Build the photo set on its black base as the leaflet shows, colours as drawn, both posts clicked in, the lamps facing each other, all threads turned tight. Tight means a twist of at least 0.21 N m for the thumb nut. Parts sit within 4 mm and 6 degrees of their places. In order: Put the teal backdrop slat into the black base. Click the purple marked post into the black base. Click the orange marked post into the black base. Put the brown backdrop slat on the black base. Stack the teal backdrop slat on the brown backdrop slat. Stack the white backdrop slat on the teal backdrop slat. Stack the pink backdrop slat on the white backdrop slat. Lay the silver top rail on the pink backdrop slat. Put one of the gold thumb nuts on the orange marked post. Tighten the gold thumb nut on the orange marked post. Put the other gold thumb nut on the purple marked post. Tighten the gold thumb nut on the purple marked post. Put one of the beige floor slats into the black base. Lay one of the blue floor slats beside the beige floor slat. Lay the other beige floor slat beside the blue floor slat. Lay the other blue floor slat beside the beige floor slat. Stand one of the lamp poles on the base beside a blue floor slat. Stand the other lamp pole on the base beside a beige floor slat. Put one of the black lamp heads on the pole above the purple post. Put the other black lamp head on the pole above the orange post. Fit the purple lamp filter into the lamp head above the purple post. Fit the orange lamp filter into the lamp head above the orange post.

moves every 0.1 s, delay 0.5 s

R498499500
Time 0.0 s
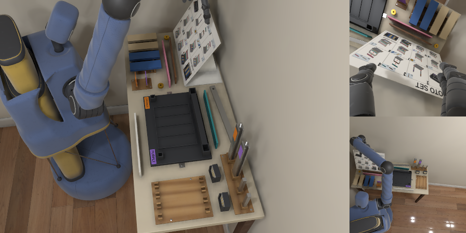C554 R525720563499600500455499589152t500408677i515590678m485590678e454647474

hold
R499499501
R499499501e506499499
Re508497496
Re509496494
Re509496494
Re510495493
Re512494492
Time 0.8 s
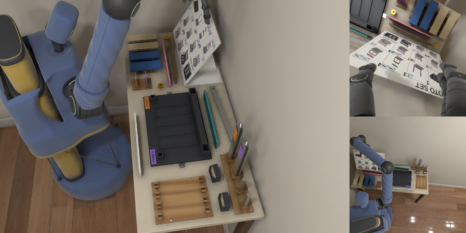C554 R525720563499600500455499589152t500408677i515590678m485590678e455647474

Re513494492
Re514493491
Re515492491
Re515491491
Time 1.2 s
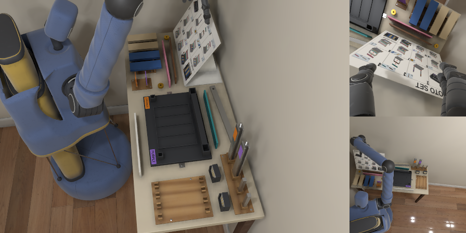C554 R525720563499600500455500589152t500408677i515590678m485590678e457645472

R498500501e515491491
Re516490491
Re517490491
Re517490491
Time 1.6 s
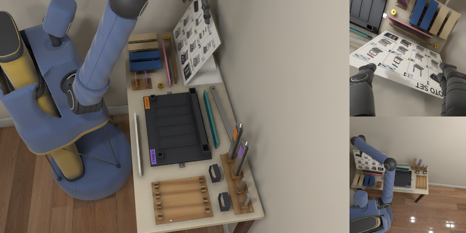C554 R525720563499600500455500589152t500408677i515590678m485590678e461642469

Re516489492
Re515489493
Re515490493
Re515490493
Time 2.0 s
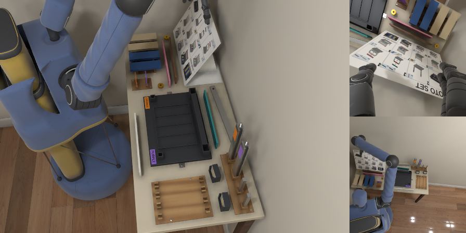C554 R525720563499600500455500589152t500408677i515590678m485590678e467637465

Re515490494
Re515490495
Re514490495
Re513490495
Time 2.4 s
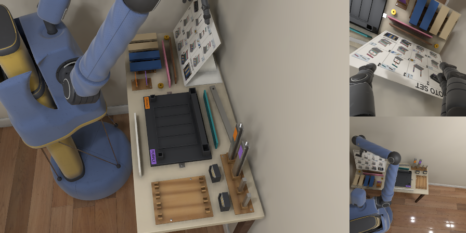C554 R525720563499600500455500589152t500408677i515590678m485590678e473632462

Re513490496
Re513490497
Re513489497
Re513489497
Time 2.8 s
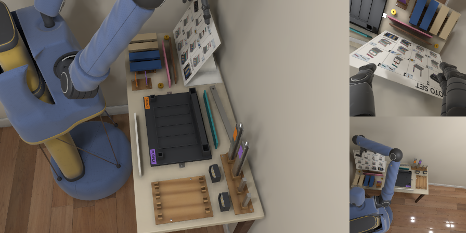C554 R525720563499600500455500589152t500408677i515590678m485590678e478627460

Re513490497
Re512490497
R498498500e512490498
Re512490499
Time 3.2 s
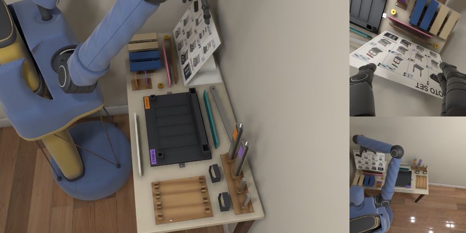C554 R525720563499600500455500589152t500408677i515590678m485590678e483622459

Re511490499
Re511490499
Re511490499
Re510491499
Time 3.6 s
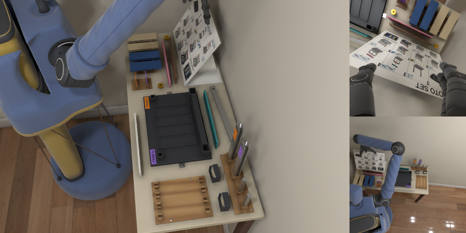C554 R525720563499600500455500589152t500408677i515590678m485590678e488616458

R498498501e508494500
Re507495500
Re506496500
Re506497499
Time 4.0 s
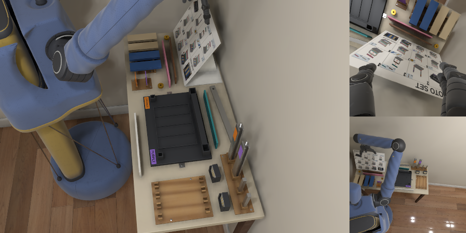C554 R525720563499600500455500589152t500408677i515590678m485590678e492611458

hold
Re503498499
hold
hold
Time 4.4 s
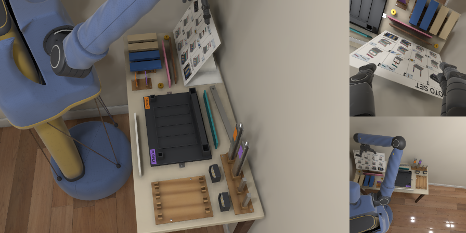C554 R525720563499600500454500589152t500408677i515590678m485590678e495607458

hold
hold
hold
hold
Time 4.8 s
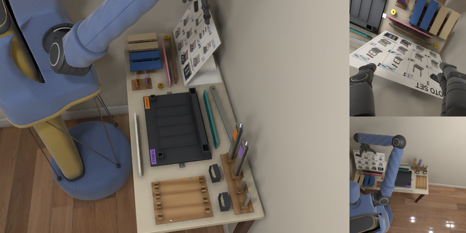C554 R525720563499600500455500589152t500408677i515590678m485590678e496606458

Re504499500
hold
Re505498500
Re506498500
Re506496500
Re507496500
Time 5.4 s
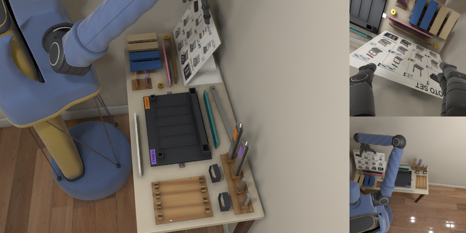C554 R525720563499600500455500589152t500408677i515590678m485590678e496605458

R499499500e507495500
Re508494501
Re508494501
Re509493501
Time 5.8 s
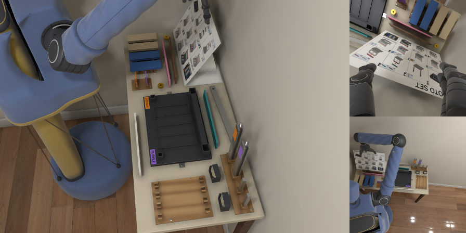C554 R525720563499600500454500589152t500408677i515590678m485590678e497604459

Re509493501
Re510492502
Re510492502
Re510492502
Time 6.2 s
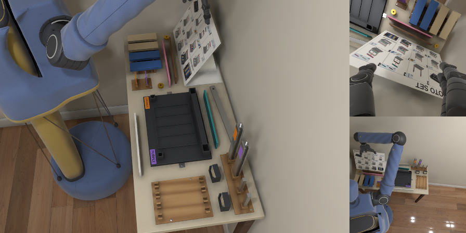C554 R525720563499600500455500589152t500408677i515590678m485590678e500601459

Re510492502
Re510491502
Re511492503
R498499501e511492503
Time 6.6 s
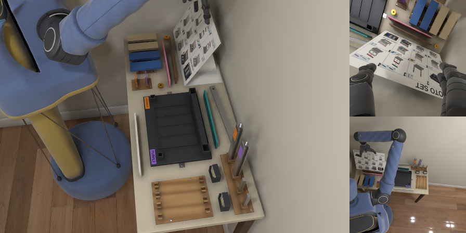C554 R525720563499600500454500589152t500408677i515590678m485590678e503597460

Re510492503
Re510492503
Re510492503
Re510492503
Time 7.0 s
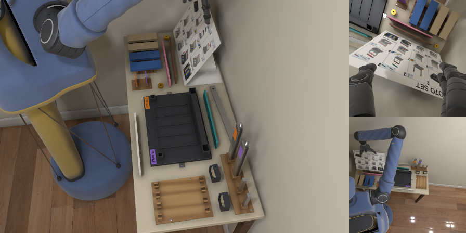C554 R525720563499600500455500589152t500408677i515590678m485590678e507592462

Re509492503
Re509492503
Re509493503
Re509493503
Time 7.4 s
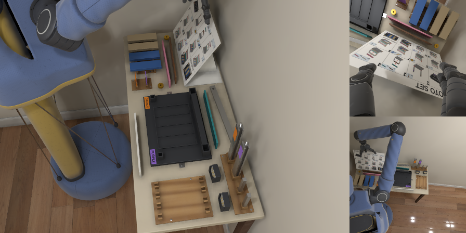C554 R525720563499600500455500589152t500408677i515590678m485590678e510587464

Re509493503
Re509493504
Re509493504
Re509493504
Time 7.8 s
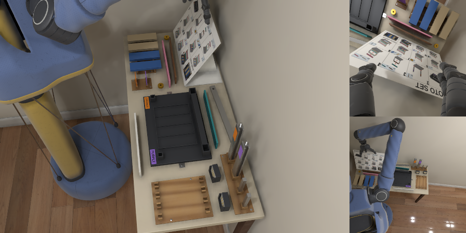C554 R525720563499600500455500589152t500408677i515590678m485590678e514583466

Re509493504
Re508492504
Re508493504
Re508494504
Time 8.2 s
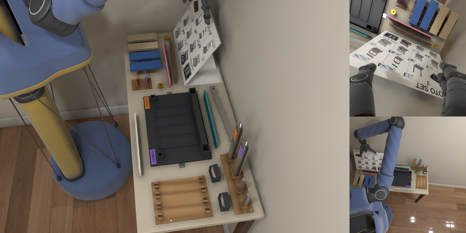C554 R525720563499600500455500589152t500408677i515590678m485590678e517579468

Re507494503
R498498500e506496502
Re505497501
Re505498501
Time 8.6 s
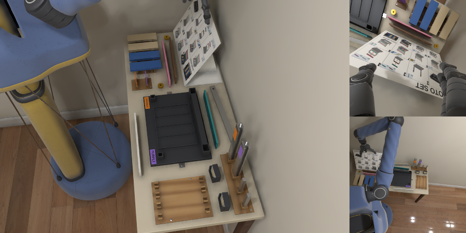C554 R525720563499600500455500589152t500408677i515590678m485590678e520575471

Re504498501
R498498501e504499501
Re503500500
hold
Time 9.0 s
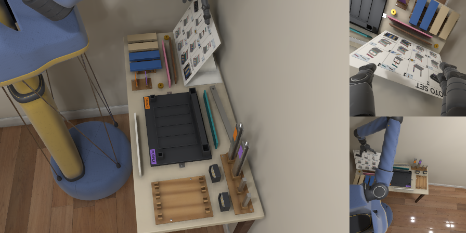C554 R525720563499600500455500589152t500408677i515590678m485590678e523572473

hold
hold
hold
hold
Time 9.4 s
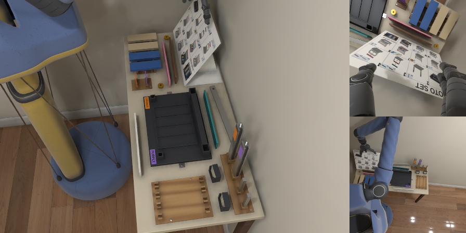C554 R525720563499600500455500589152t500408677i515590678m485590678e524570474

B495498495
B484493484
R497497498 B470488471
B459485461
B451482453
B447480449
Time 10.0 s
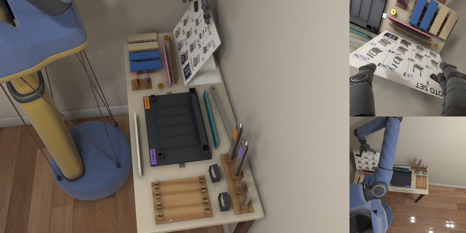C554 R525720563500600500455500589152t500408677i515590678m485590678e524570474

B448481450
B454483456
B464486465
B479492479
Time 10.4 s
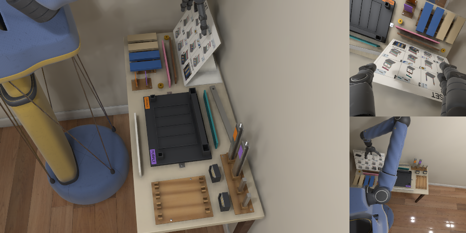C554 R520720540499600500462500592152t500408677i515590678m485590678e511569450

hold
hold
hold
hold
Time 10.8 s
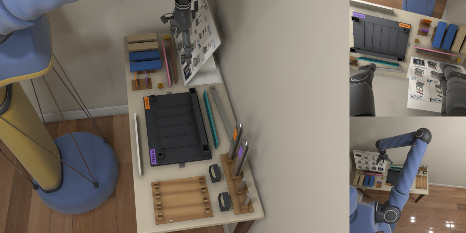C554 R504720499500600501475499597152t500408677i515590678m485590678e485570414

hold
hold
hold
hold
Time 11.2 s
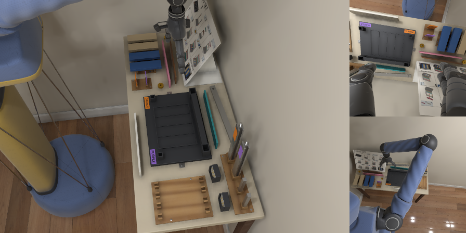C554 R501720491500600500479500598152t500408677i515590678m485590678e477570406

hold
hold
R504489499500501498500t500507500i500494500m500494500e500505488
R512480496501501496500t500512500i500488500m500488500e499510477
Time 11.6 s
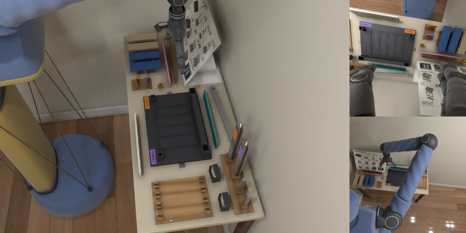C554 R500720490500600500479500598152t500408677i515590678m485590678e477570404

R528485490501502494500t500511500i500489500m500489500e504526468
R543499485501503491500t500509499i500490499m500490499e510543466
R547520482502504489500t500507500i500489500m500489500e511545474
R543536482502505487500t500506500i500489500m500489500e509537482
